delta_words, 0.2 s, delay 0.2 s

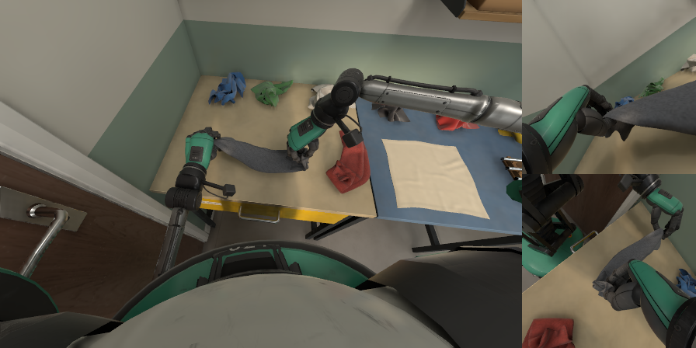R 138 436 289, 33 94 3, -94 33 -9, 0, tips 15 45 122, 20 59 126, 4 58 125, -13 52 122, -28 54 109. L -136 442 351, 11 67 74, -3 74 -67, 0, tips 17 -42 123, 21 -58 125, 4 -55 125, -13 -51 122, -28 -53 109. Base. Head -8 57. Camera 1321, 1 88 47, 100 -1 0

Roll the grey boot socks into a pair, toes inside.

R right 3 down 18 away 10 tipaway 1 ccw 1 tipright 3t503522489i500483493m501492496r500500500 L right 3 down 15 away 18 tipnear 1 tipleft 1t501474486i499517493m501507497r500500500l500500500 B500500500
